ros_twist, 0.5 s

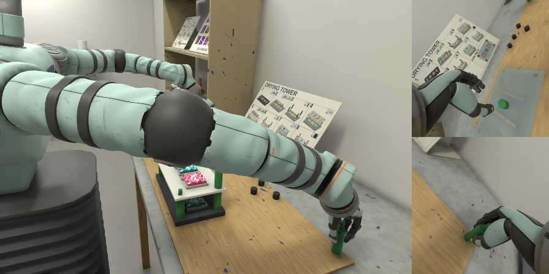R 668 -419 52, 0 0 -100, 100 5 0, 14, tips 12 27 104, 20 53 106, 5 53 105. L 593 183 132, 0 0 -100, -89 46 0, 37, tips 13 -15 104, 20 -64 105, 5 -64 105. Base. Camera 228 -714 450, 35 86 -37, 93 -37 3

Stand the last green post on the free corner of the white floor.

right_twist: {linear: {x: -0.133, y: 0.098, z: 0.102}, angular: {x: 0.01, y: 0.00, z: 0.40}}
right_gripper: {position: 0.000}
right_thumb: {thumb_x: 0.000, thumb_y: 0.002, thumb_z: -0.001}
right_index: {index_x: -0.001, index_y: -0.002, index_z: -0.002}
right_middle: {middle_x: 0.000, middle_y: -0.002, middle_z: 0.001}
left_twist: {linear: {x: 0.000, y: 0.000, z: 0.000}, angular: {x: 0.00, y: 0.00, z: 0.00}}
left_gripper: {position: 0.036}
left_thumb: {thumb_x: 0.000, thumb_y: 0.000, thumb_z: 0.000}
left_index: {index_x: 0.000, index_y: 0.000, index_z: 0.000}
left_middle: {middle_x: 0.000, middle_y: 0.000, middle_z: 0.000}
cmd_vel: {linear: {x: 0.000, y: 0.000}, angular: {z: 0.000}}
